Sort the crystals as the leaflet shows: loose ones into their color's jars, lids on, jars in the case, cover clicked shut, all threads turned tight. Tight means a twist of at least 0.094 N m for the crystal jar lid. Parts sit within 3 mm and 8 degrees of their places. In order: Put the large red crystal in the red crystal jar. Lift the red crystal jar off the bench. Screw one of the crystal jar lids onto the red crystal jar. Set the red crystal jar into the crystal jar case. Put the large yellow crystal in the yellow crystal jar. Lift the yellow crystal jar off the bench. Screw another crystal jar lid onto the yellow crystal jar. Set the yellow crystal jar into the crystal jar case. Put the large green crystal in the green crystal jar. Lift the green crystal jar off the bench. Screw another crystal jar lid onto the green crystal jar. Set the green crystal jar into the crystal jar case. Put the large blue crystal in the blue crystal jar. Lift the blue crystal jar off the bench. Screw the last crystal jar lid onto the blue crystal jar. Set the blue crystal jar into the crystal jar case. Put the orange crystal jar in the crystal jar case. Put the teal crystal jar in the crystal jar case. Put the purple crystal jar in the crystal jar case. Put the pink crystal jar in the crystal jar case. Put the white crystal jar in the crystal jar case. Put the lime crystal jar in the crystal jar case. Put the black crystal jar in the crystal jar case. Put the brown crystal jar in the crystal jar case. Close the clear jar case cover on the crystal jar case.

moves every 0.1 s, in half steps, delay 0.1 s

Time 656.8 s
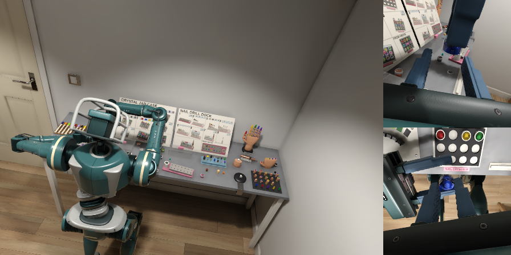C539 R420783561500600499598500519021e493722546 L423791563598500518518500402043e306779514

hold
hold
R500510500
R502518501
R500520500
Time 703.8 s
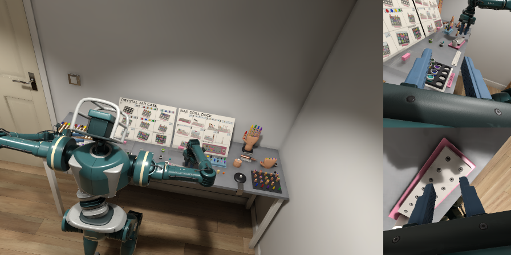C539 R551824547499600500566501425035e566757474 L379791555598500518518500402043e297750489

R596524486
R572526490
R544522494
R520512498
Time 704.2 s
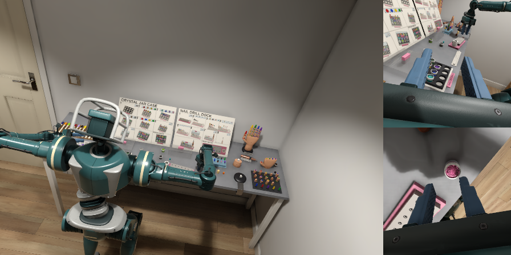C539 R571828544499600500566501425035e566758471 L379791555598500518518500402043e297750489

hold
hold
hold
hold
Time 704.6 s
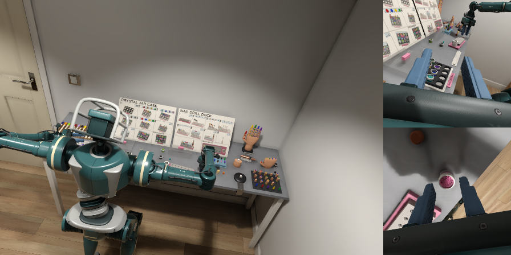C539 R574830544500600500566500425035e566758471 L379791555598500518518500402043e297750489

R499510502
R501520503
R502524501
R501520498
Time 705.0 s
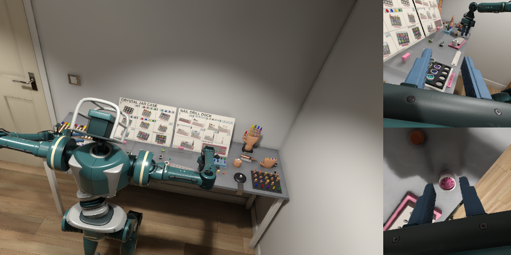C539 R574832544500600500566500425035e566758472 L379791555598500518518500402043e297750489

R500510500
hold
R500500500
hold
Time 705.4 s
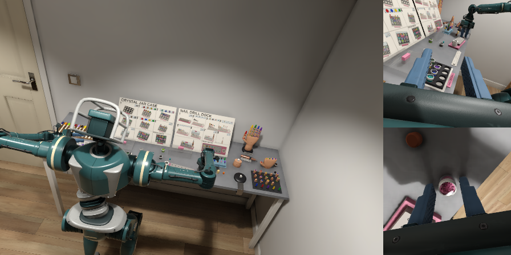C539 R574835544500600500566500425035e566758473 L379791555598500518518500402043e297750489

R500500500500500500465
hold
hold
hold
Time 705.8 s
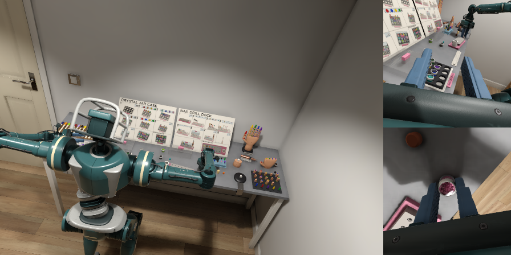C539 R574835544500600500566500425024e566758473 L379791555598500518518500402043e297750489

hold
hold
R500482500
R497464501
R485452502
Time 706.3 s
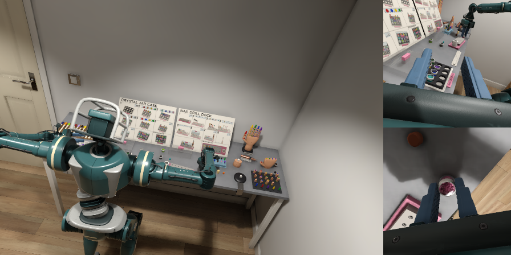C539 R574832544500600500566500425024e566758472 L379791555598500518518500402043e297750489

R466448505
R438456509
R412468514
R399480515
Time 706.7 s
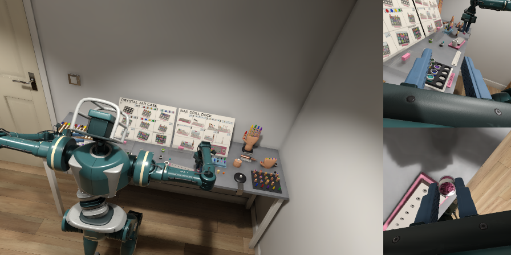C539 R564822546500600501566500425024e566758470 L379791555598500518518500402043e297750489

R396488516
R396494516
R396498516
R395500518e496476561 Le501500498
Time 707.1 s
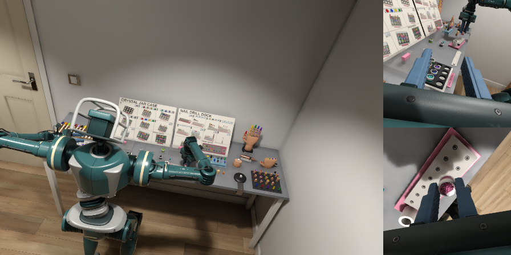C539 R541820549501600500566500425024e566756477 L379791555598500518518500402043e297750489

R393500517e491472572
R393498517e486474576
R395502515e480476582
R396500516e474476585
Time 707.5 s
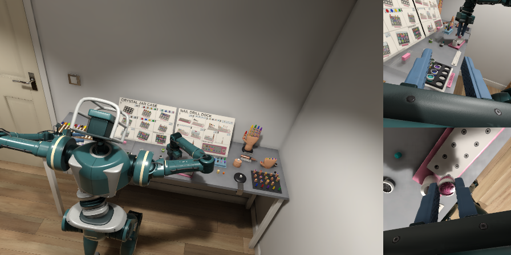C539 R518820552500600500566500425024e564751492 L379791555598500518518500402043e297750489

R396500516e464476588
R393500517e455478592
R395498518
R396498516
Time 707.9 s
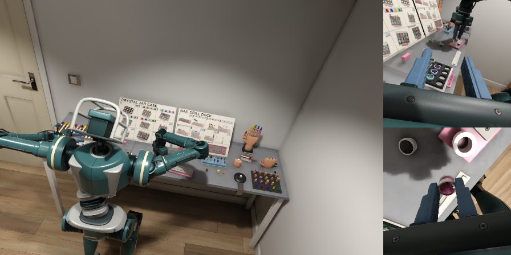C539 R494820556500600500566500425024e556745512 L379791555598500518518500402043e297750489

R396500516
R395500518e425490580
R393502517e419488575
R393506517
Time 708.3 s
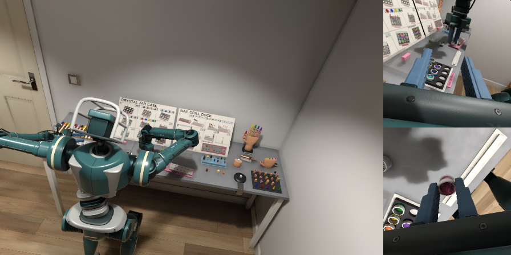C539 R471820559500600499566500425024e541743531 L379791555598500518518500402043e297750489

R396510516
R399518515
R409524514
R433528510
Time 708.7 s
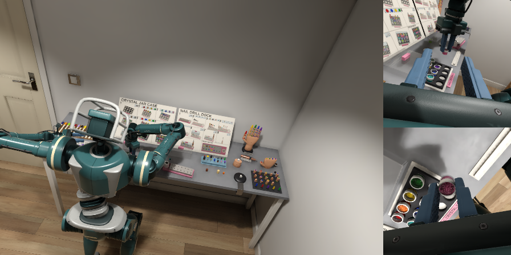C539 R449823562500600499566499425024e521744545 L379791555598500518518500402043e297750489

R458524507
R483514504
hold
hold
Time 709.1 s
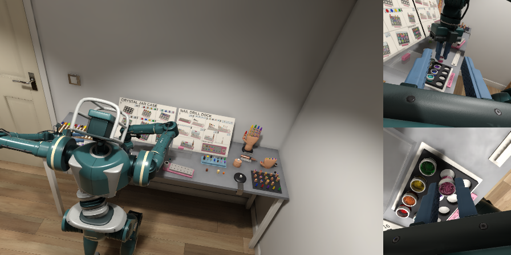C539 R441827563500600499566500425024e511748550 L379791555598500518518500402043e297750489

hold
R500504500
R502508501
R503514499
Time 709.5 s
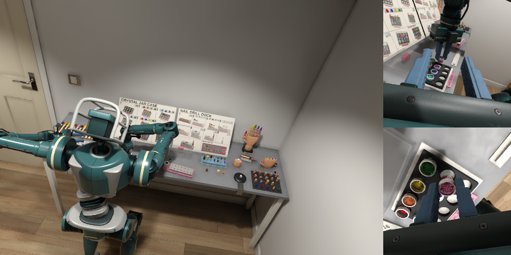C539 R441827563499600500566500425024e511748550 L379791555598500518518500402043e297750489

R501516498
R500518500
R500518500
R500518500
